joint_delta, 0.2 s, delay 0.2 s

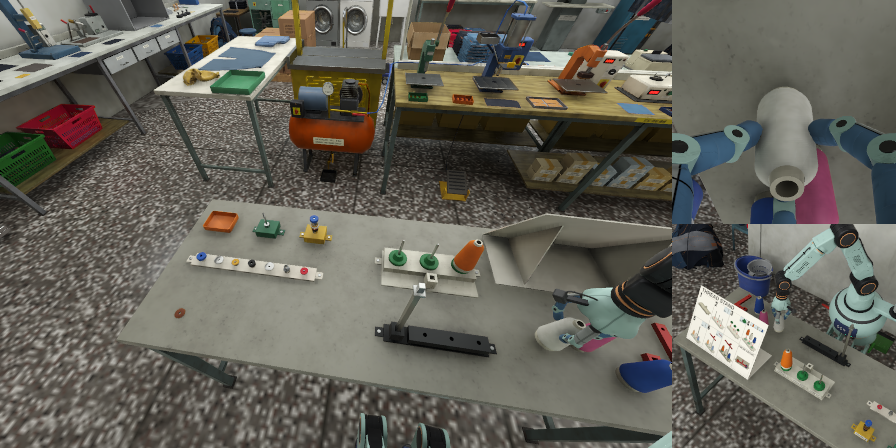R joints 39 18 116 10 38 -7, 315 -272 906, 1 -1 -100, 77 -64 1, 39, tips 0 -26 146, 25 14 146, -24 14 146. Torso joints 239. Base. Camera 51 222 1483, 65 10 -76, 15 -99 0

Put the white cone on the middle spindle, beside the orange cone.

R434431523478538586485t500510496i487493494m514492494 B500500500
